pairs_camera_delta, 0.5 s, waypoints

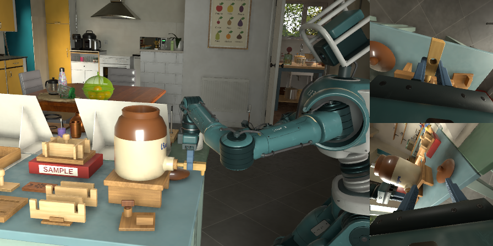R 145 91 1410, -97 23 -7, 6 51 86, 65. L 19 144 1197, -2 97 25, -12 24 -96, 23. Camera 569, 4 -97 -25

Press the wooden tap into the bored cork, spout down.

R: position x=+0 y=+0 z=+0 | L: position x=-27 y=-2 z=+3 rotation rx=+0.0 ry=+0.0 rz=+0.1 grip=-23
